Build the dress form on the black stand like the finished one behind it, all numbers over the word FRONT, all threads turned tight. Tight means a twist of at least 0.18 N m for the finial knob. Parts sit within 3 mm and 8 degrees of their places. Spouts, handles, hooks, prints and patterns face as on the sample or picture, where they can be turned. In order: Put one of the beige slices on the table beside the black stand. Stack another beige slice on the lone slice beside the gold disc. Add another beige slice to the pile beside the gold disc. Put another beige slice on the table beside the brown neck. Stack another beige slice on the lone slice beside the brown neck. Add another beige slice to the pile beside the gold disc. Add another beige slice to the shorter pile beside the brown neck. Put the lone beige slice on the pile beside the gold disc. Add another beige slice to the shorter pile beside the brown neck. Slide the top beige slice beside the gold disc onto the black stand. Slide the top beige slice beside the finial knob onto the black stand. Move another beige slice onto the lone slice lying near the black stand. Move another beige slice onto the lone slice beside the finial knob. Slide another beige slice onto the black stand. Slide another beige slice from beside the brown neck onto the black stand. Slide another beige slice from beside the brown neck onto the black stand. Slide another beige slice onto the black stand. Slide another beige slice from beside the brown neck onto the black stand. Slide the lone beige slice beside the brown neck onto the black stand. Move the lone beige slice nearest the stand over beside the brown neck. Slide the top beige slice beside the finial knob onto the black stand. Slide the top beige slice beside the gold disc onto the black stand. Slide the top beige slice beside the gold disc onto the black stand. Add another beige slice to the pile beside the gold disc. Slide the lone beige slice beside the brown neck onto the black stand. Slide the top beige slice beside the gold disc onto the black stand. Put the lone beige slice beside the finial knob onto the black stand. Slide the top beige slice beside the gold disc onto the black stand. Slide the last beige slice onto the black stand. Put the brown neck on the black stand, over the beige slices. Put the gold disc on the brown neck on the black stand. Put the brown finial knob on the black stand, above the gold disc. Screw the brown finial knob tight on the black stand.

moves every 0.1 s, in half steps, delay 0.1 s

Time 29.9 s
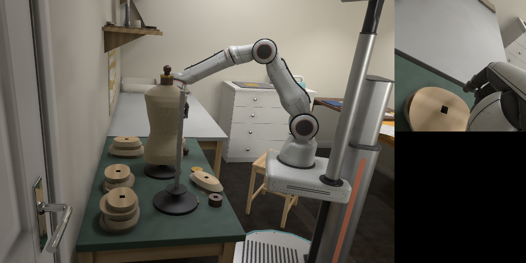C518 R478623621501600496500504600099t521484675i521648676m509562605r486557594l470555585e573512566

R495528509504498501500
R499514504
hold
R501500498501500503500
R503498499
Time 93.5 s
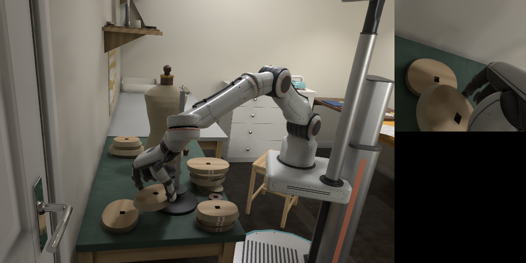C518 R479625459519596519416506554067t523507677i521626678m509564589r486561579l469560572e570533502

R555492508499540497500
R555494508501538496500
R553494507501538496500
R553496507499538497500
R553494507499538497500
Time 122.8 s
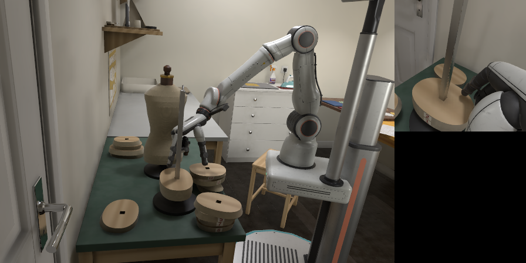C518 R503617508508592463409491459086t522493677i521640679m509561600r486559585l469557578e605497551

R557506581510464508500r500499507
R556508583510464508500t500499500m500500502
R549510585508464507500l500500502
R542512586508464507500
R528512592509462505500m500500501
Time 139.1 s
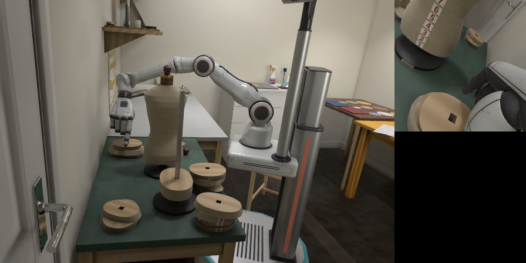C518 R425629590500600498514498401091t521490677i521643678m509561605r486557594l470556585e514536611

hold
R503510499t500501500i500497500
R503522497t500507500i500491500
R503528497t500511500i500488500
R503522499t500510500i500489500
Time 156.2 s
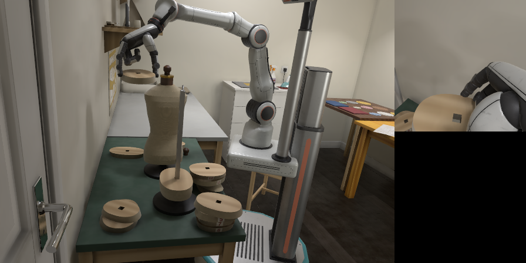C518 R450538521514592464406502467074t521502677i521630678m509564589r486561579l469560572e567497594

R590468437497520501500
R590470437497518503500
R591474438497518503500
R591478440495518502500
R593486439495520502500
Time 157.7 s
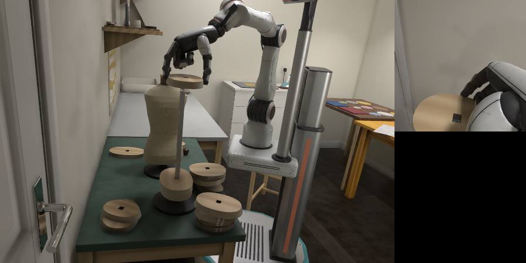C518 R495534488495590458400494501074t522502677i521630678m509564589r486561579l469560572e590494604

hold
hold
R499498502
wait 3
R496500505
R492502505
R492510505
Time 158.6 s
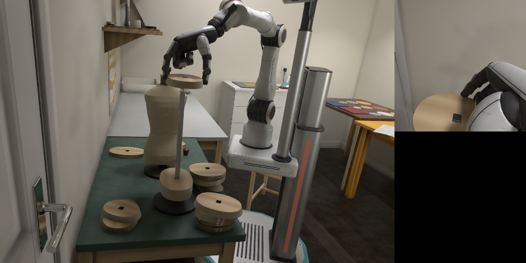C518 R494534488495590458400494501074t522502677i521630678m509564589r486561579l469560572e590494604

R497516503
R499520502
R501518503500500500500
R501516503
R501516503
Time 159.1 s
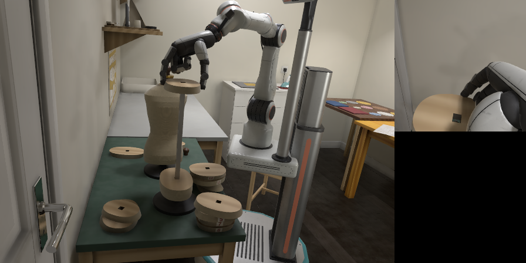C518 R493538489495591458400495501074t522502677i521630678m509564589r486561579l469560572e590494604

R501526503
R501540503
R501566503
R501586503
R501598503500500500500
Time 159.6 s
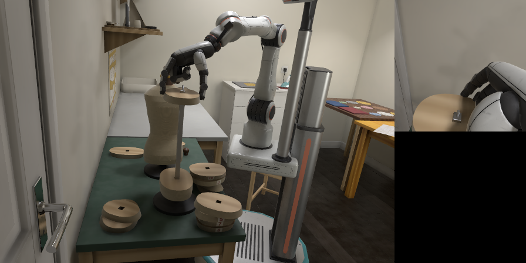C518 R493549489495591458400495500074t522502677i521630678m509564589r486561579l469560572e590494604

R501600503
R501600503
R501596503
R501598503
R500596504
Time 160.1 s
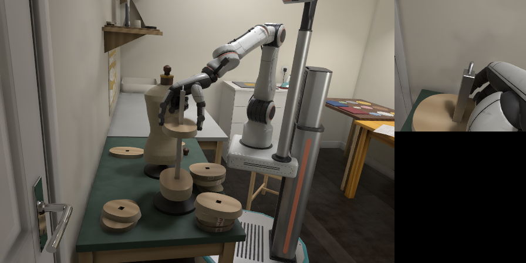C518 R493573489495591458400495500074t522502677i521630678m509564589r486561579l469560572e588494601

R500598504
R501596503
R501598503
R499594502
R499582502
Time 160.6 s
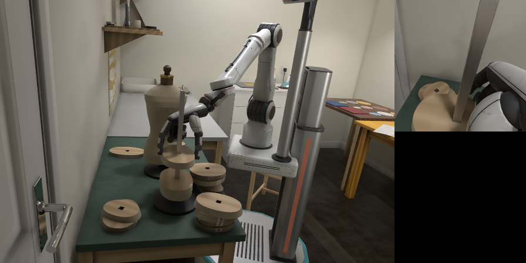C518 R493601489495591458400495500074t522502677i521630678m509564589r486561579l469560572e581495592

R501564503
R501542503
R499526502
R499514502
Rt501544497
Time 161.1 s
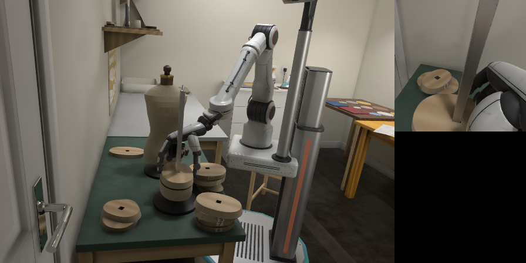C518 R493619489495591458400495500074t522502677i521630678m509564589r486561579l469560572e575497584

R501500503
hold
hold
Rt500533499i502466499
R499500502498500499500t500511501i500488501
R499500502496500500500t500499500i500501500
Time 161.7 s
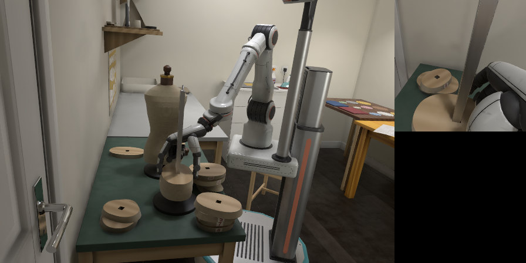C518 R493620489495591458400495500074t522502677i521630678m509564589r486561579l469560572e575497583

R501500503t500499500i500501500
R501500503496500499500t500499500i500502500
R500494504t500499500i500502500
R501472509t500495500i500506500m500499502r500499502l500499502
R503450514500498500500t500490500i500511500m500499508l501496504
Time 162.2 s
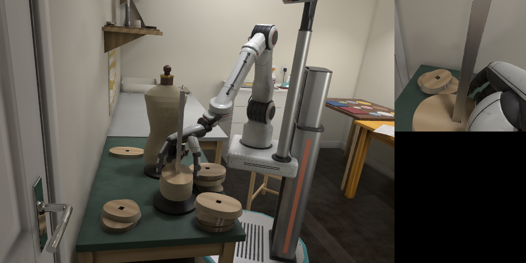C518 R493620489495589455400495501079t522499677i521633678m509564589r486561579l469560572e575497584

R509448521502494501500t499492500i500508500m500497511r500497509l501498506
R516458525504488500500m500498511r500498506l501498508
R520462527505484498500m500500508
R523464525505484498500r500500503l501499506
R524470526507484498500i500502499m500501503
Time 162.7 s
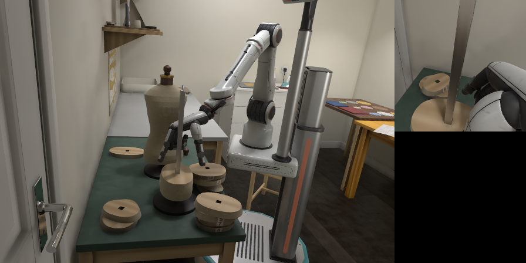C518 R496608494499590457400496493090t521489677i521641679m509561603r486558587l469556581e583495595

R526478527507482498500r500500503
R526478529507482498500i500503499r500500503
R526480529504482500500r500500503
R527482525504480500500
R525484524504480500500r500499502
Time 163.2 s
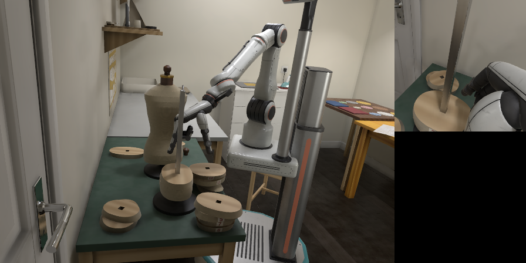C518 R503602502506592462403497478090t521490677i521639679m509562605r486558592l470556584e591495605

R526482522504480500500
R526484521503480497500
R526486516501478496500
R525486514501476498500
R524486511499474497500
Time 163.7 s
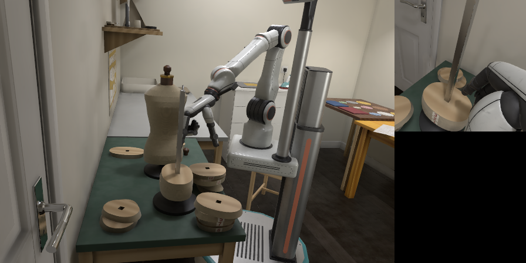C518 R510598507512593467408498462090t521490677i521640679m509562605r486557594l470556584e598495611

R523488507496472499500
R520488503494472498500
R518492503493470497500
R519494501491466497500
R516496502490468498500
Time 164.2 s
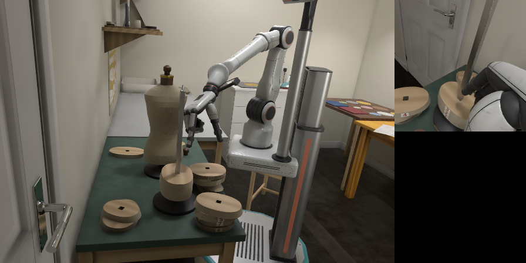C518 R517595509522592468422498438090t521490677i521640679m509562605r486557594l470556584e600496611

R512496502492476499500
R507498503494486498500
hold
hold
hold
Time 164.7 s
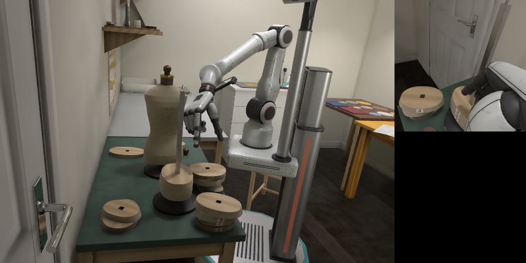C518 R520594509529590467434494425090t521490677i521640679m509562605r486557594l470556584e598495608

B498503500
R501500503 B492512500
B483523500
B476534500
B470542500
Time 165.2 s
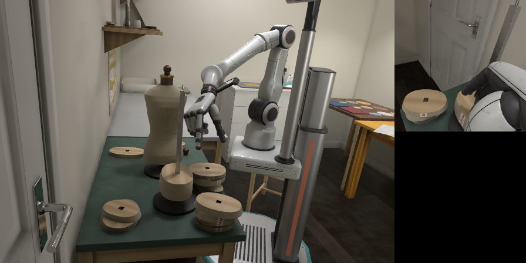C518 R523594502529590467434494425090t521490677i521640679m509562605r486557594l470556584e600495602

B466547500
B464550500
B465549500
B467547500
B471541500
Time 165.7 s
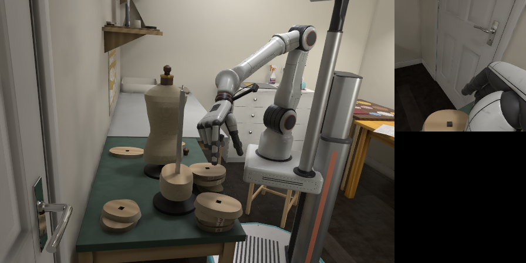C518 R534594475529590467434494425090t521490677i521640679m509562605r486557594l470556584e612495574

B477534500
B484523500
B491512500
hold
hold
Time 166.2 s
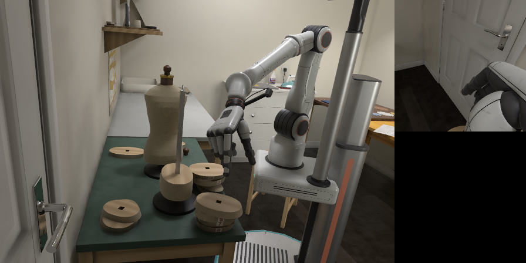C518 R542594457529590468434494425090t521490677i521640679m509562605r486557594l470556584e620495556

hold
hold
hold
hold
R499502502
R490514503500492500500
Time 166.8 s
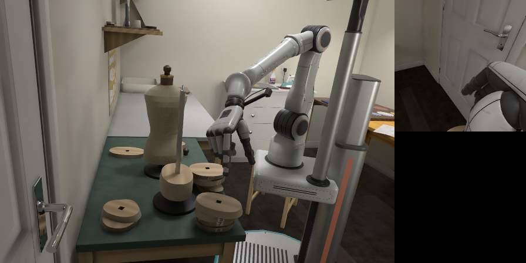C518 R542594457529590467434494425090t521490677i521640679m509562605r486557594l470556584e620495556

R481530506502484501500
R469550508502476501500
R462564509500470500500
R457574512500468500500
R459574512499470502500
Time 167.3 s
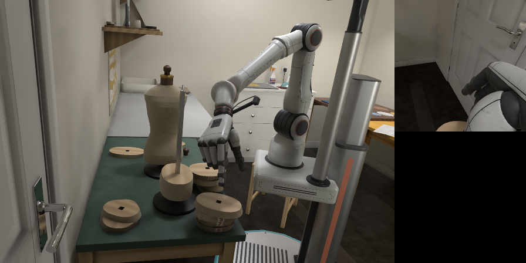C518 R536604459534590474448495415090t521490677i521640679m509562605r486557594l470556584e604495547

R469570510497476501500
R481558506498486499500
R492542504500494500500
R499526502
R503512503
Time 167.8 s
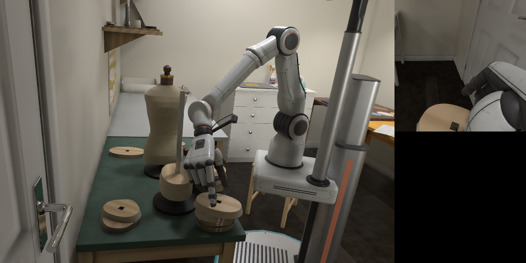C518 R529622461539590480465495406090t521490677i521640679m509562605r486557594l470556584e582500538

R501502503499500502500
hold
hold
R502510501t500502500i500501499
R504522501t500507500i500495499
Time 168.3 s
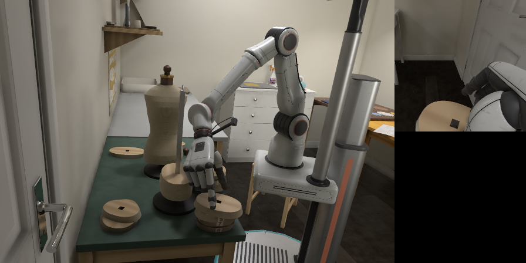C518 R529623461538590480465494406090t521490677i521640679m509562605r486557594l470556584e581500537

R503528503t500511500i500492499
R501524503t500510500
R501516503t500510499i500493499
R502510501t500510500i500489500
Rt500510500i500488500
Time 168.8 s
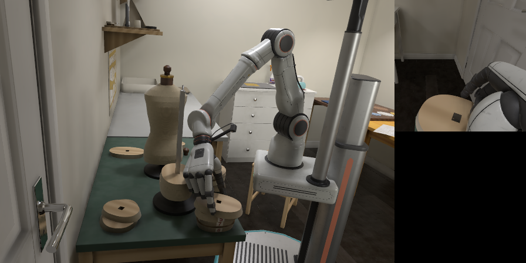C518 R529629461538590480466494406072t521503677i521630678m509562605r486557594l470556584e578502536

Rt500507501i500493501m500500499r500500499
Rt500523500i501478500m500500496r500501497l500500497
R501500503t502539497i503463497m500499495r500500496l501500496
Rt502544496i503458496m500500495r500500496l501501496
Rt502545495i503456495m500500495r500500496l501501496
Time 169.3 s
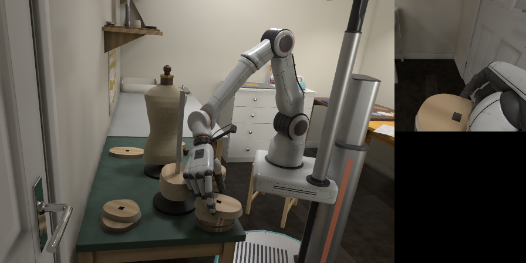C518 R529630461538590480465494406066t522506677i522626678m509562601r486557590l470556581e577502536

Rm500500496r500500496
Rm500500496r500501496l500501497
Rm500500496r500501496l500501497
hold
Rm500500496r499501496l500501497
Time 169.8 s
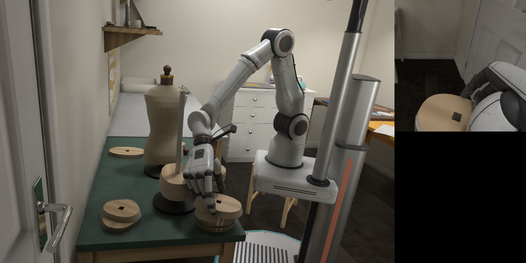C518 R529630461538590480465494406066t522507677i521626678m509562595r486558585l470558577e577502536

R502498501
R502482501m500501497r499501497l500501497
R501458503
R499426508502506501500m500502498r500502498l500501499
R499404515502514501500
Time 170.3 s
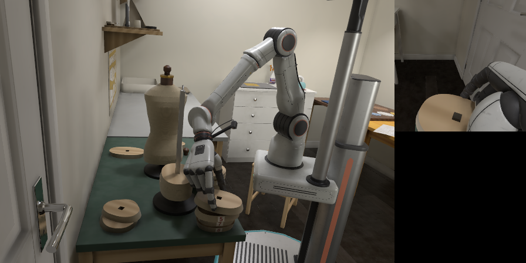C518 R529626461538590480465494406066t522507677i521626678m509563590r486559580l469559573e580501537

R499394521500522500500
R500394523500524500500
R497394525500524500500
R497394525500526500500
R499396525500526500500
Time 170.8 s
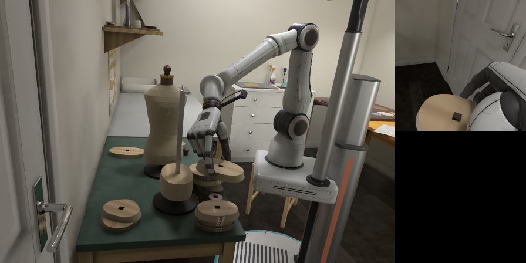C518 R528599465533591474448494415067t522507677i521626678m509564589r486560580l469560572e604495547

R500396523502526501500
R497394525502526501500
R495396526499526502500
R490396526499526502500
R486396527500526500500
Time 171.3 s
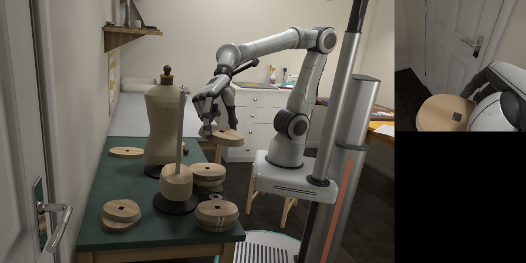C518 R526569472523591465426493433067t522507677i521626678m509564589r486560580l469560572e626496556

R482396525500526500500
R479400527500526500500
R473398526499528502500
R466402528499528502500
R455412530500530500500
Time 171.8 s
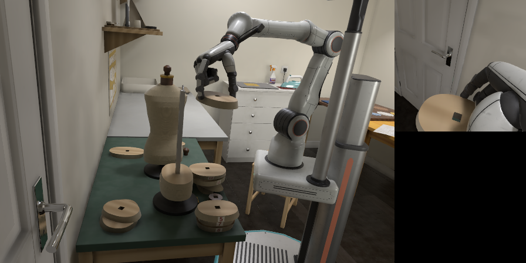C518 R521545478514591460413492452067t521507677i521626678m509564589r486560580l469560572e635499559

R439426533500532500500
R423450535499530497500
R414474536499528497500
R425504530501522498500
R445522522500516500500
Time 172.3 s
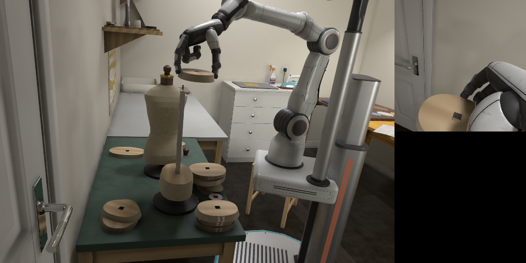C518 R501528487503590457402493479067t521507677i521626678m509564589r486560580l469560572e628497555

R472526511
R492522505
R499512502502502501500
R501504503
hold
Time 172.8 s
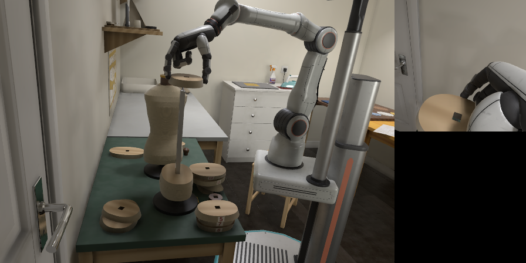C518 R495533489501590457401494485067t521507677i521626678m509564589r486560580l469560572e625496554

R501498503499500502500
hold
hold
R494502500t501544495r499501499
R487504500501500498500
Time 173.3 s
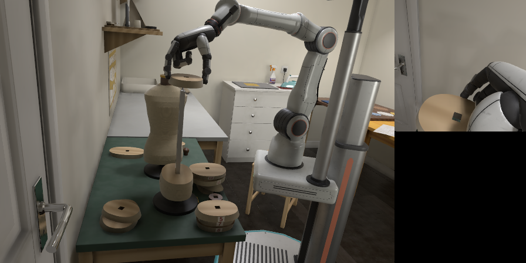C518 R495534489500590457401493485067t521507677i521626678m509564589r486560580l469560572e625496554

R489512500
R496516500
R499520502
R501520503
R501518503
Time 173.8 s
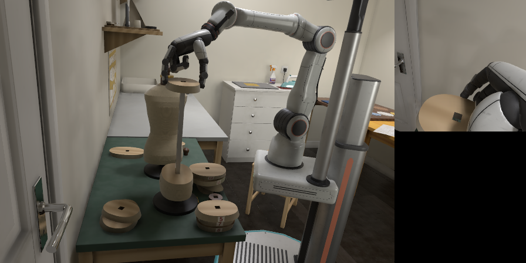C518 R493538488501591458401494485067t520507677i521626678m509564589r485561579l469560572e623495554

R501516503
R501526503
R501542503
R502570501
R502596501
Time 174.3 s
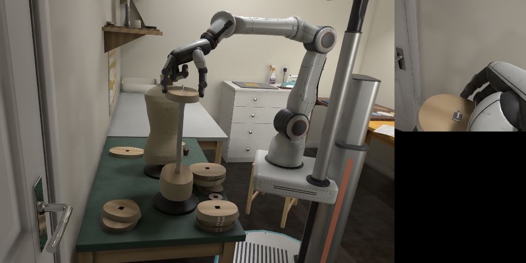C518 R493545488501591458401494485067t520507677i521626678m509564589r485561579l469560572e624496554

R501610503
R501610503
R501610503t504544495
R501610503
R501610503
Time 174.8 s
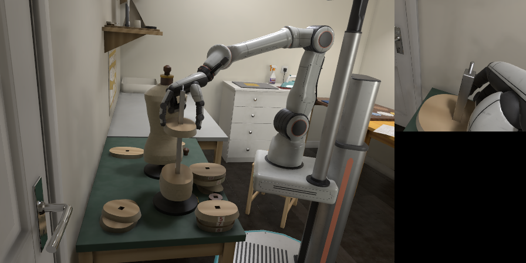C518 R493573488502591458401495484067t520507677i521626678m509564589r485561579l469560572e621495553

R501608503
R501600503
R501588503
R501578503
R501568503
